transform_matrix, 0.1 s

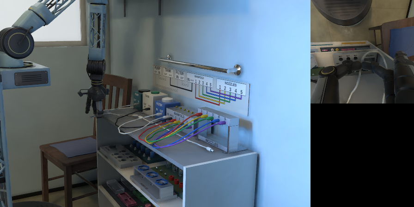R 471 86 10, 2 12 -99, 14 98 12, 0, tips 0 -13 158, 30 102 174, 0 6 160, -30 105 172. Camera -270 -1702 491, 52 83 -21, 85 -53 0
matrix: -0.990 0.140 0.021 0.471 0.141 0.983 0.116 0.086 -0.005 0.118 -0.993 0.010; gripper: 0.000; thumb: 0.000 -0.013 0.158; index: 0.030 0.102 0.174; middle: 0.000 0.006 0.160; ring: -0.030 0.105 0.172

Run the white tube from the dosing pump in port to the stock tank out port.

matrix: -0.996 0.089 0.008 0.465 0.089 0.989 0.122 0.102 0.003 0.122 -0.993 0.008; thumb: 0.000 0.006 0.145; index: 0.030 0.109 0.169; middle: 0.000 -0.022 0.138; ring: -0.030 0.103 0.173
